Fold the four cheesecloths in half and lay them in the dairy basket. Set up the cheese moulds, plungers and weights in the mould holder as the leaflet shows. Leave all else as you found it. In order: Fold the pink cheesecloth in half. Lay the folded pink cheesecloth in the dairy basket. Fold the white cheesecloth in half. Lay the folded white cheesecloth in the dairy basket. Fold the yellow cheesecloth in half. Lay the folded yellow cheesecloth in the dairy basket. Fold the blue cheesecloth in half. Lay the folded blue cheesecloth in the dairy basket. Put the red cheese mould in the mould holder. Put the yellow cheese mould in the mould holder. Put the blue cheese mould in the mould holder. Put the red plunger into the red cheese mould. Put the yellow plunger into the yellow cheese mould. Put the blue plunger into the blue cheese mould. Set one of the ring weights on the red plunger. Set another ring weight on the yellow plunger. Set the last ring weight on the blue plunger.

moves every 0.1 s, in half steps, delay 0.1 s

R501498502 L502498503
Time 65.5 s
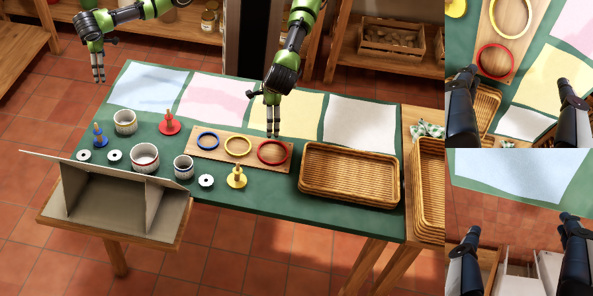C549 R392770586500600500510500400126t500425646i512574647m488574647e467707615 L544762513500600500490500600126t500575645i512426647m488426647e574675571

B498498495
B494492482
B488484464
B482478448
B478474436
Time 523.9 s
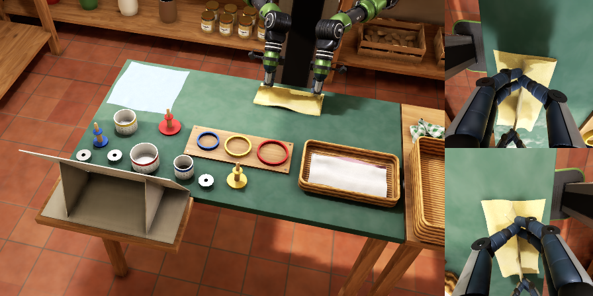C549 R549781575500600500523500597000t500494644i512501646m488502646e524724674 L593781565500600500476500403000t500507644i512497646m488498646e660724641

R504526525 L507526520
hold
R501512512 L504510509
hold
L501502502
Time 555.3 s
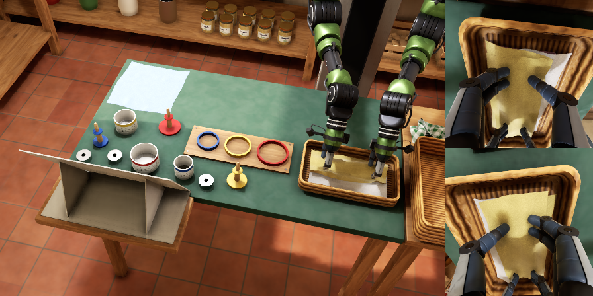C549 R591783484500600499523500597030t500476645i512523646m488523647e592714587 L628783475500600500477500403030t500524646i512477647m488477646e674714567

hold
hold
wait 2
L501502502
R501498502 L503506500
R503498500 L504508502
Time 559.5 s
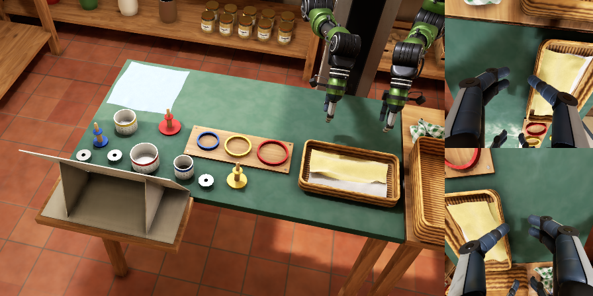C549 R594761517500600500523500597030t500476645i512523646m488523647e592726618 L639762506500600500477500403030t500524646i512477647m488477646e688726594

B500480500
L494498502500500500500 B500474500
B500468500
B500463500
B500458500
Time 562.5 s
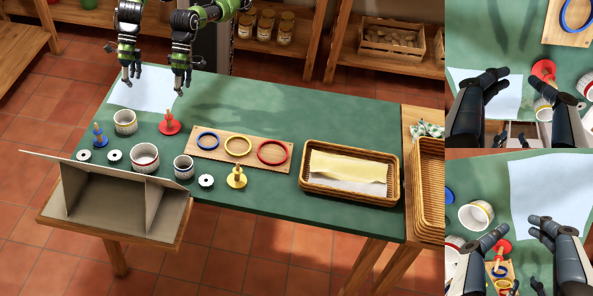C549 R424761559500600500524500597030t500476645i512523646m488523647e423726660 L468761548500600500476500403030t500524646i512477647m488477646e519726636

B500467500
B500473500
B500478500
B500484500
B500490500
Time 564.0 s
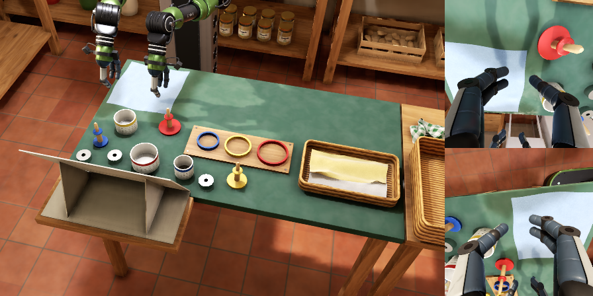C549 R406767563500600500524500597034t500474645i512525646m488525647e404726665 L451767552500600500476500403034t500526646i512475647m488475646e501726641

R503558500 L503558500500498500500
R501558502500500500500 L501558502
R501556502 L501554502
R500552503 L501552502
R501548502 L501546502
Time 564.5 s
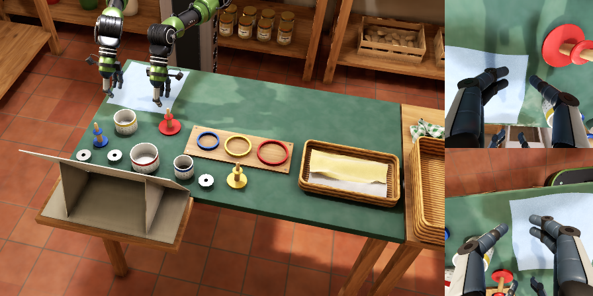C549 R406779563500600500523500597034t500474645i512525646m488525647e404726666 L451779551500600500477500403034t500526646i512475647m488475646e501726641

R501540502 L501542502
R501536502 L501536502
R500528503 L498530501
R500524503 L500524503
hold
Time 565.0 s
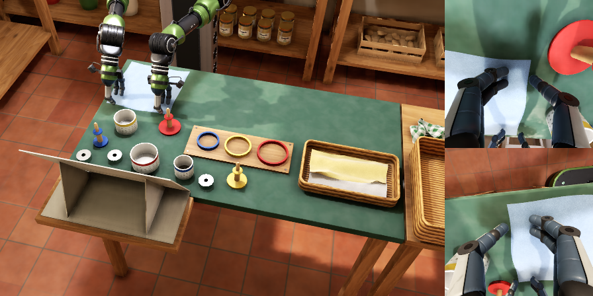C549 R406788563500600500523500597034t500474645i512525646m488525647e404726666 L451788551500600500477500403034t500526646i512475647m488475646e501726641

L501506502
L501504502
hold
hold
R501502504t500504500i500497500m500496500 L501504504t500496500i500504500m500504500
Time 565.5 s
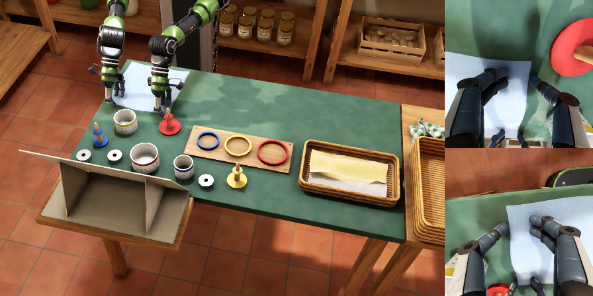C549 R406789563500600500523500597034t500474645i512525646m488525646e404726666 L451789551500600500477500403034t500526646i512475646m488475646e501726641

R502502506i500496500 L502504506t500495500
R502502509t500504500m500496500 L503504510t500495500m500505500
R502502509t500504500i500496500m500496500 L503504510t500494500i500505500m500505500
R503502510t500504500i500496500m500496500 L504504512t500494500i500505500m500505500
R503502510t500504500i500496500m500496500 L504504512t500494500i500505500m500505500
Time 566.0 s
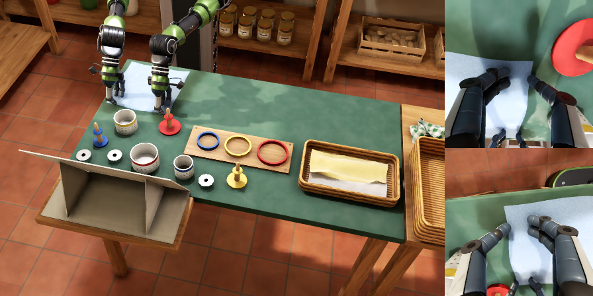C549 R407789564500600500523500597025t500479645i512521646m488521646e404726666 L451789552500600500477500403026t500522646i512478647m488479647e501726642

R503502510t500504500i500496500m500496500 L504504512t500494499i500505500m500505500
R503502510t500505500i500496500m500496500 L504504512t500493499i500505500m500505500
R504502512t500505500i500496500m500496500 L504504515i500505500m500506500
R504502512t500505500i500496500m500496500 L504504512t500495500i500505500m500505500
R502504513t500505500i500496500m500496500 L504504512t500495500i500505500m500505500
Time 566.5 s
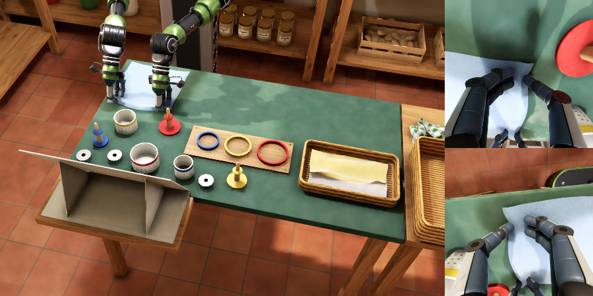C549 R407789565500600500523500597015t500484646i512516646m488516646e404726668 L452789554500600500477500403012t500515645i512485646m488486647e502726643

R502504513t500506499i500496500m500496500 L504504512t500499500i500505500m500505500
R502504513i500496500m500496500 L504504515i500505500m500506500
R504504515t500506499i500496500m500496500 L504504515i500505500m500506500
Rt500505500i500496500m500496500 Li500505500m500506500
Rt500499500i500496500m500496500 Li500505500m500506500
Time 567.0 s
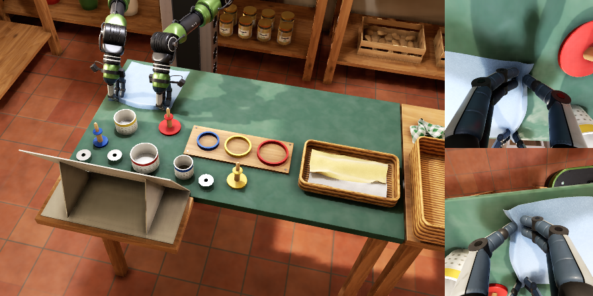C549 R407789566500600499523501597006t500488645i512511646m488511646e404727670 L452789555500600499477500403006t500515646i512491647m488492647e503727645

Rt500498500i500496500m500495500 Li500505500m500506500
Ri500496500m500495500 Li500505500
Ri500496500m500495500 Lt500492497i500505498m500506497
Ri500495500m500495500 Lt500479490i500514492m500516491
Ri500495500m500494500 Lt500470482i500523486m500524485
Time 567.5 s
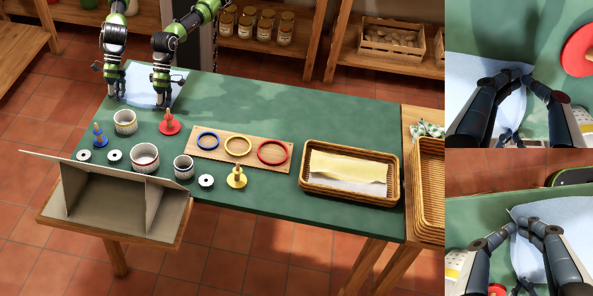C549 R408789567500600500523500597001t500487645i512505646m488505647e404727670 L452789556500600500477500403000t500512645i512497647m488499647e503727645

Rt500505498i500497498m500495498 Lt500470481i500525485m500525484
Rt500518491i500488493m500485492 Li500524485
Rt500529483i500479487m500477486
Rt500530481i500477486m500476485
Li500523486
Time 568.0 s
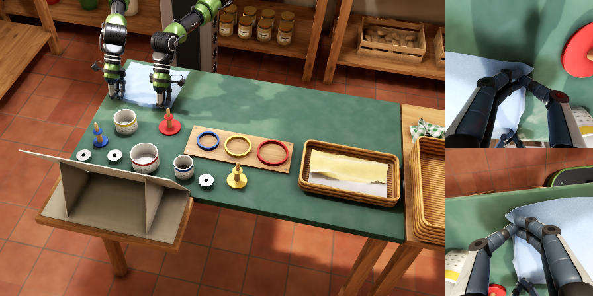C549 R408789567500600500523500597000t500491643i512500645m488501645e404727670 L452789556500600500477500403000t500509643i512498645m488500646e503727645

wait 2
R497496502 L502498503
R498488504 L502492503
R498482504 L502484506
R500476507 L503478508
R501472512 L504472512
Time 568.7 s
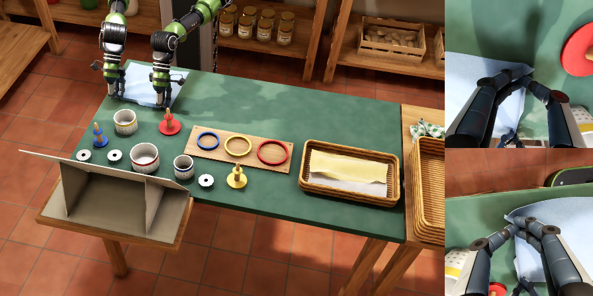C549 R408788567500600500523500597000t500492643i512500645m488500645e404727670 L452788556500600500477500403000t500509643i512499645m488500646e503727645

R502470513 L506470515
R502470516 L506470518
R502470516 L507470520
R503470520 L507470522
R504470525 L508470527
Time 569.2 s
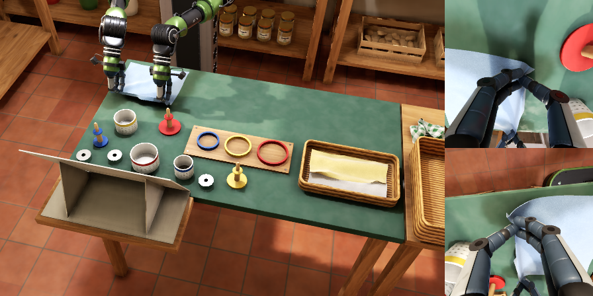C549 R408782569500600500523500597000t500492643i512500645m488500645e404727673 L453783559500600500477500403000t500509643i512499645m488500646e505727647

R504476525 L508474524
R503484518 L506482518500500500500
hold
L504498505
hold
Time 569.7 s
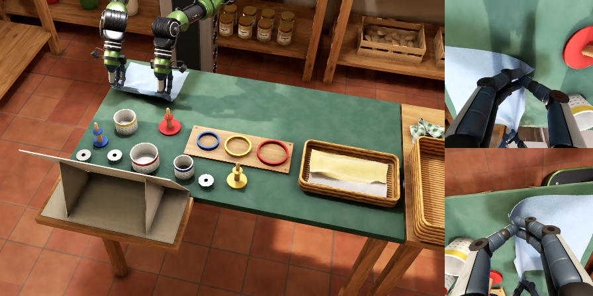C549 R409779572500600500523500597000t500492643i512500645m488500645e404727676 L453779562500600500477500403000t500509643i512499645m488500646e507727650

hold
R499496506 L504496505
R503488518 L506488518
R507480532 L510480533
R511474547 L515474546
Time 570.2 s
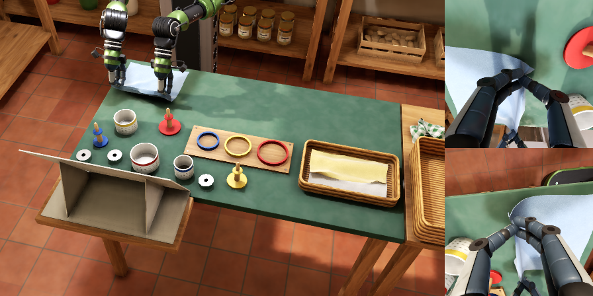C549 R409778573500600500523500597000t500492643i512500645m488500645e404727676 L454778563500600500477500403000t500509643i512499645m488500646e507727651

R513474558 L517474555
R516478561 L519478558
R516484561 L519486558
R515494559 L519492558
R515500559 L519500558
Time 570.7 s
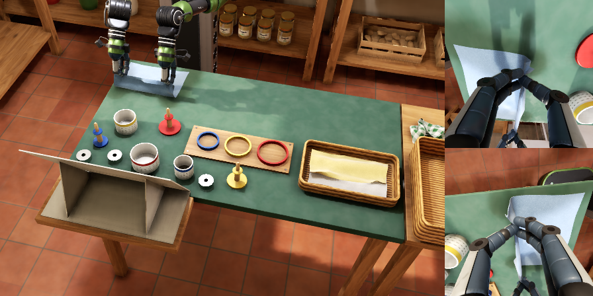C549 R412774583500600500523500597000t500492643i512500645m488500645e403727685 L456774573500600500477500403000t500509643i512499645m488500646e512727658

R515504559 L520504560
R515506559 L519506558
R515510559 L519510558
R515512556 L518512557
R514514555 L517514552
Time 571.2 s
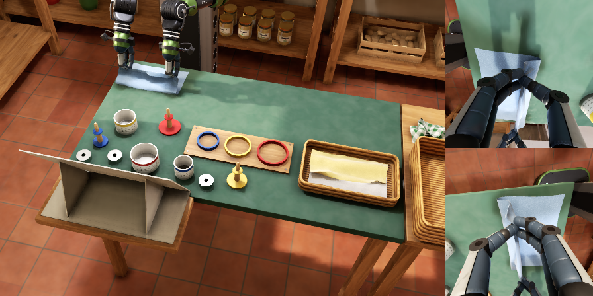C549 R415775594500600500523500597000t500492643i512500645m488500645e400727694 L460775584500600500477500403000t500509643i512499645m488500646e519726666

R513516550 L515514546
R511518547 L515518544
R511522544 L513520540
R509524541 L513524538
R509526538 L511526534
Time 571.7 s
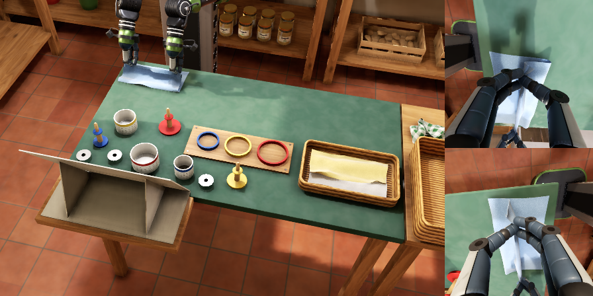C549 R418779603500600500523500597000t500492643i512500645m488500645e397725702 L462779592500600500477500403000t500509643i512499645m488500646e525725671

R507526535 L511528532
R507528532 L510528530
R504526529 L509528526
R505526526 L507526522
R503518520 L506518515
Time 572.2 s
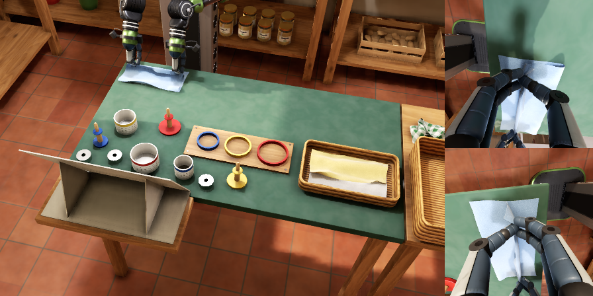C549 R419784609500600500523500597000t500492643i512500645m488500645e394724707 L464784597500600500477500403000t500509643i512499645m488500646e530723674

hold
hold
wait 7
Rt500524485i500482489m500481488 L502500503t500476485i500519488m500520487
R499500506t500509494i500498496m500497496 L504500505t500490495i500503496m500504495
R500500507t500491501i500516501m500516501 L503500508t500509501i500485501m500484500
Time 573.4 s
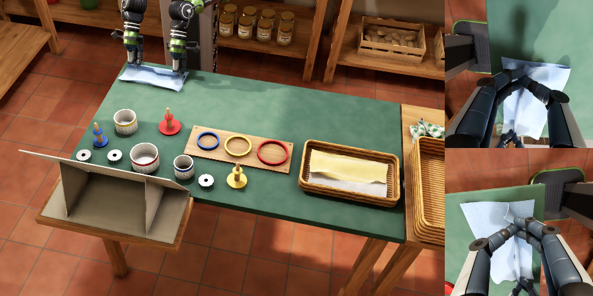C549 R420786611500600500523500597000t500492643i512500645m488500645e393723708 L464786599500600500477500403000t500509643i512499645m488500646e531723675

R502500509t500484503i500520502m500520502 L503498508t500516503i500480502m500482501
R502500509t500482504i500523503m500522502 L504498509t500519504i500478502m500478501
R502498509t500490502i500513502m500513501 L502498509t500510502i500488501m500487501
R503498510i500505500m500505500 L503500510m500494500
R503498510 L501500512
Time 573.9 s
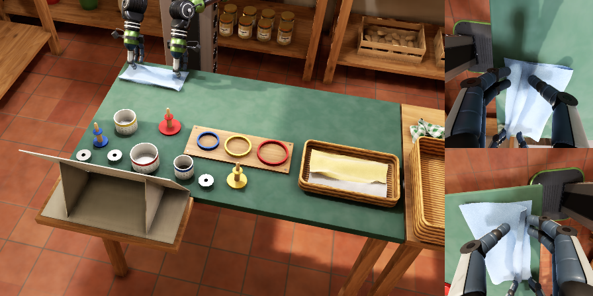C549 R420786612500600500523500597030t500476646i512523647m488523647e392723709 L465786600500600500477500403030t500525646i512477647m488478646e532723675

R504500512 L502498513t500499500i500501500
R502498513 L502498513
R502496516 L504496515
R503494518 L505494516
R504490519 L504490519
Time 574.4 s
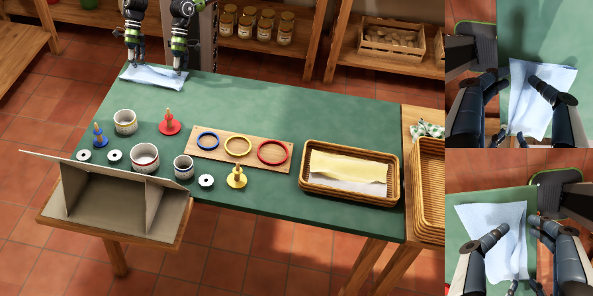C549 R421786614500600500523500597031t500475646i512523646m488524647e391722710 L465786603500600500477500403030t500524646i512477647m488477646e534722676

R503488518 L505486516
R503482510 L503482510
R500478500 L500478500
R496472485 L496474485
R494468472 L494468472
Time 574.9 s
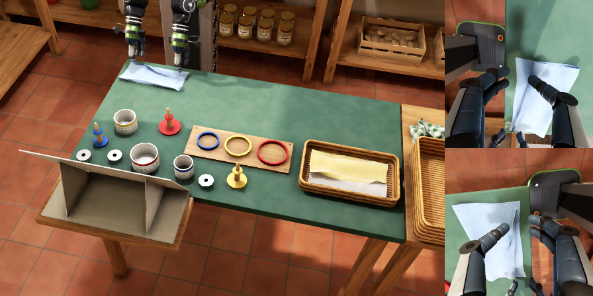C549 R421783617500600500523500597031t500475646i512523646m488524647e389721712 L466783605500600500477500403030t500524646i512477647m488477646e536721677

R491468462 L491468462
R489474456 L490474457
R488484454 L488482454
R487490452 L488490454
R487498452 L488498454
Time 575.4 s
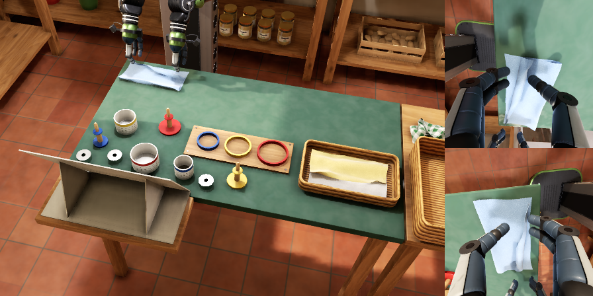C549 R419778610500600500523500597031t500475646i512523646m488524647e393723708 L464778598500600500477500403030t500524646i512477647m488477646e531723675

R485500451 L485502454
R484504449 L484504452
R481508449 L481508452
R482510446 L483510450
R481514449 L483514455
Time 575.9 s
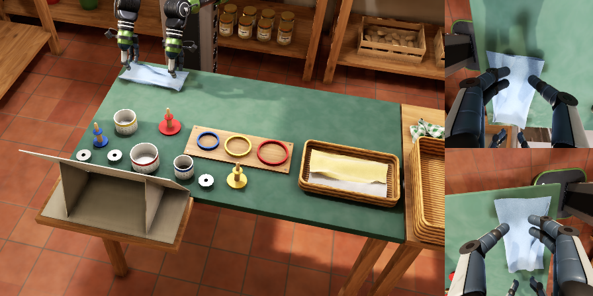C549 R416778600500600500523500597031t500475646i512523646m488524647e398726700 L461778589500600500477500403030t500524646i512477647m488477646e523725670

R487510462 L488510467
hold
L498502494
hold
hold
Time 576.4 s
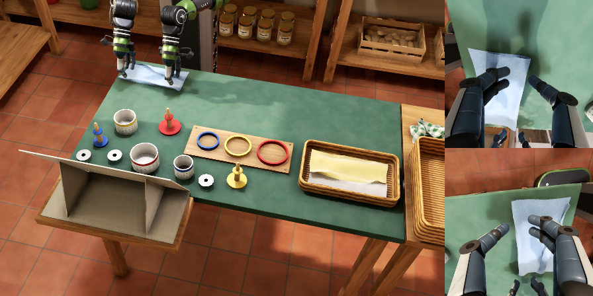C549 R414780593500600500523500597031t500475646i512523646m488524647e400727695 L459780582500600500477500403030t500524646i512477647m488477646e519727665

hold
hold
R498500501 L498500501
R498502501
L497500502
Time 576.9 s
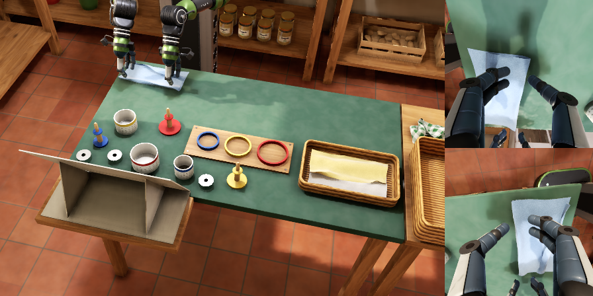C549 R414780593500600500523500597031t500475646i512523646m488524647e400727695 L459780582500600500477500403030t500524646i512477647m488477646e519727665

hold
hold
hold
hold
R498506504 L500506500
R498516507 L497516500
